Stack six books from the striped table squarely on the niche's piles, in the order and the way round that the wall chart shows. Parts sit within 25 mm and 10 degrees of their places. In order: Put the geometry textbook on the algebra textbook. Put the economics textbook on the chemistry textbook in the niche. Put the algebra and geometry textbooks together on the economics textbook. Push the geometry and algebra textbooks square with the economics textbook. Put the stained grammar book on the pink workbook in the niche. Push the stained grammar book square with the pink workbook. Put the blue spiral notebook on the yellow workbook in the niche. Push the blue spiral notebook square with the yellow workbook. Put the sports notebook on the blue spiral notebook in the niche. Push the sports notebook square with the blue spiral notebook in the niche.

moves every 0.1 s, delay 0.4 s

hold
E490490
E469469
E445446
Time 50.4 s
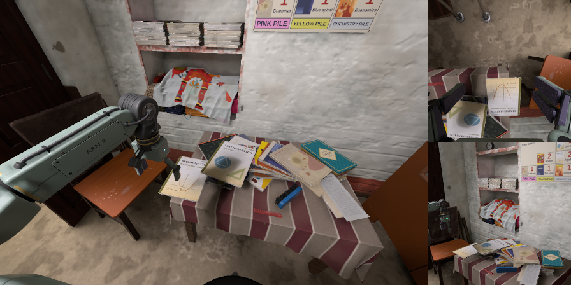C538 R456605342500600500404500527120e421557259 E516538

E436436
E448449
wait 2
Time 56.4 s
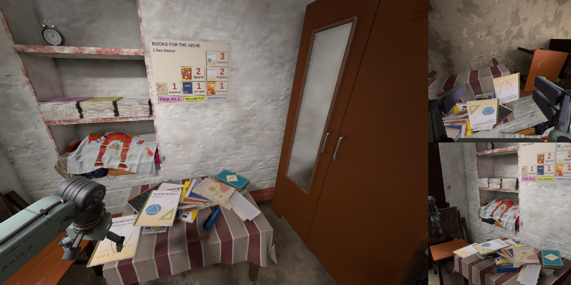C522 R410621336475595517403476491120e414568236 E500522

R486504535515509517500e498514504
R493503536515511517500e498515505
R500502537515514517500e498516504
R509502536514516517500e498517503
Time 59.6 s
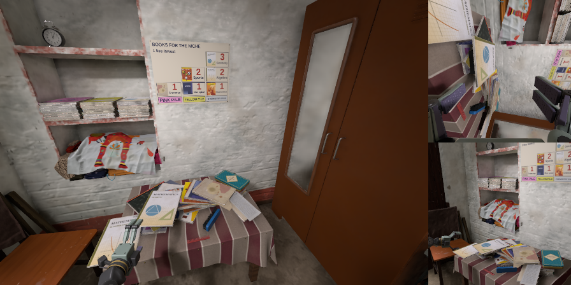C522 R421653372497521598499402521120e412589238 E500522

E500535
E500555
E500556
hold
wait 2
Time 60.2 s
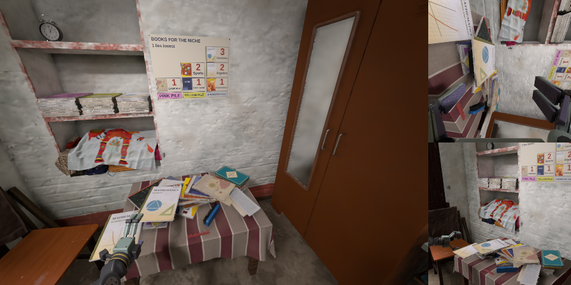C525 R421651372497521598499402521120e412588238 E500525

hold
hold
hold
hold
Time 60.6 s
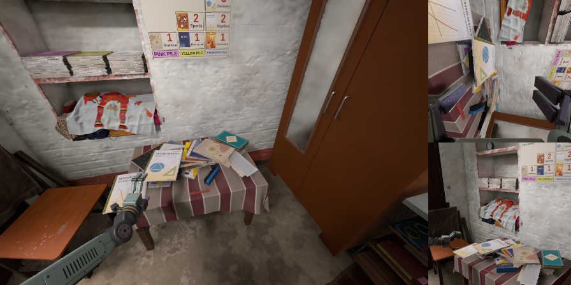C535 R422647374497521598499402521120e412584240 E500536

R499511508502501500460
R498522516503501500460
R498528519504500500460e503537515
R498527518505500500460e505534517
R498527518505500500460
R497526518504500500460
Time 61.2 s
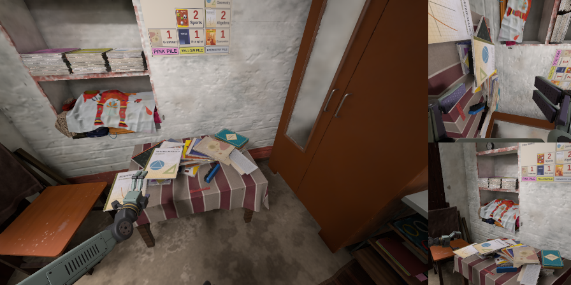C536 R421649375497519598499402519120e412587240 E500536

R497527518504500500460
R498527518505500501460
R498526518505500501460
R498527519504500500460
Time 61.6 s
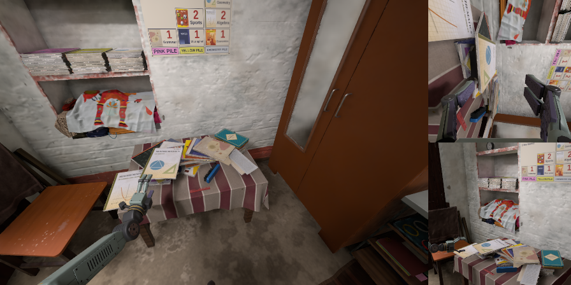C536 R421660383498513599499401513090e414602247 E500536

R497526518504499500500
R498524516504499500500
R499515510
R500506504
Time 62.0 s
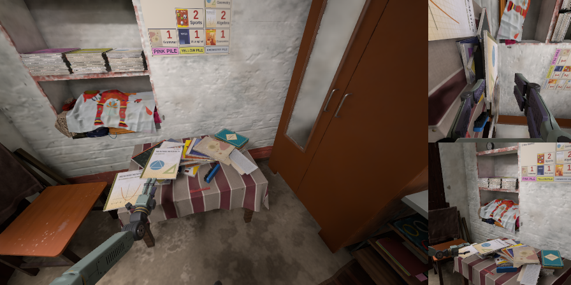C536 R420672391499506600500400506053e418613258 E500536

hold
R499499500500500500500
hold
R500500500
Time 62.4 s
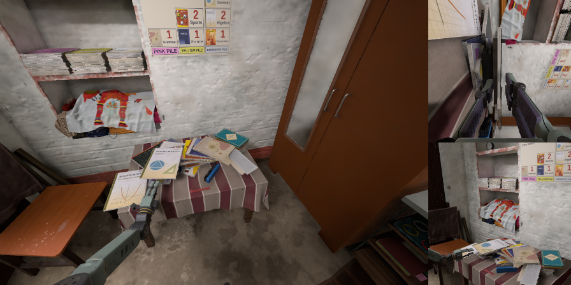C536 R419681397499500600500400500022e423621268 E500536

hold
hold
R500501500
R499502501
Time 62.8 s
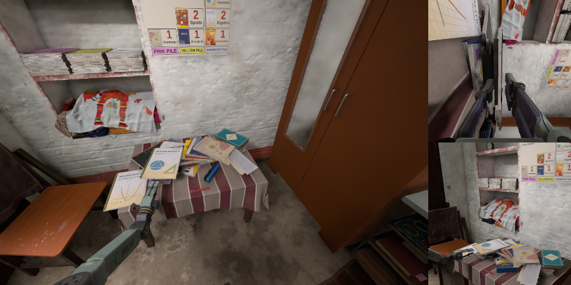C536 R419681398498500600500400500022e424621269 E500536

R499502501
hold
hold
R500500501
R500499510
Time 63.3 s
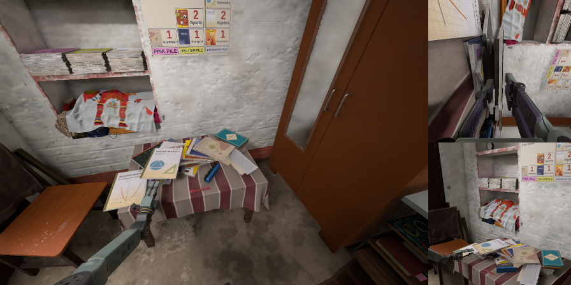C536 R418682398498500600500400500022e424621269 E500536

R500499519
R500498524
R500499523
R500499518
R500500511
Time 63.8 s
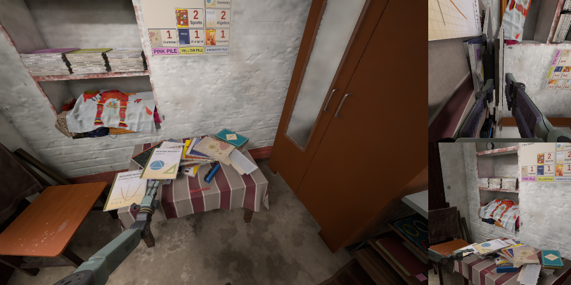C536 R418682399498500600500400500022e424621271 E500536

R499500505
R500500502
hold
R500500500500500500478
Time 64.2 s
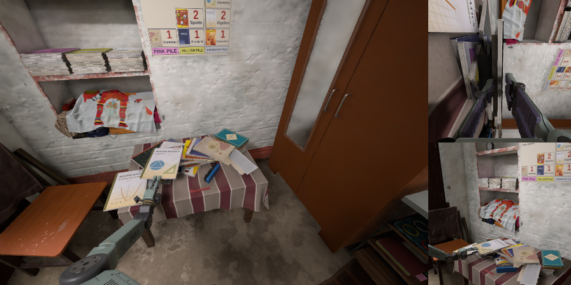C536 R419681409499500600500400500022e428622279 E500536

hold
hold
hold
hold
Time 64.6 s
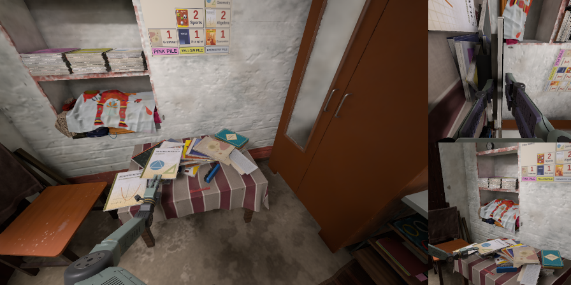C536 R418681410498500600500400500022e428622281 E500536

hold
R500501499
R500500494
R500500487
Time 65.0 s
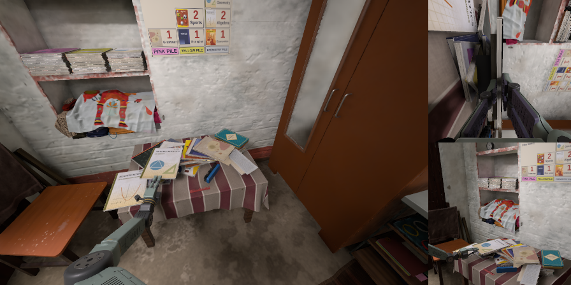C536 R418681410498500600500400500009e428622281 E500536

R500500484
R500500485
R500500490
R500500494500500500511
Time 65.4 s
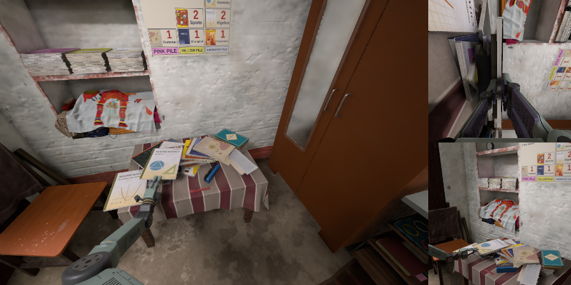C536 R418681408498500600500400500009e428622280 E500536

hold
hold
hold
R500500502
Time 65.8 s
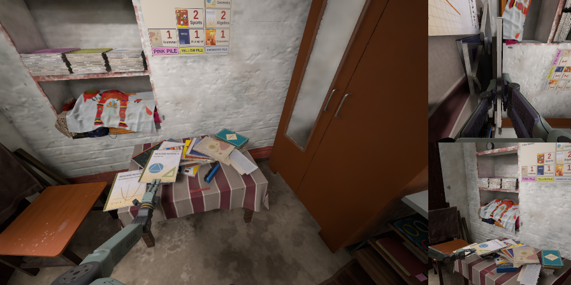C536 R418681403498500600500400500009e425621274 E500536

R500500510
R500500518
R500501517
R500501511
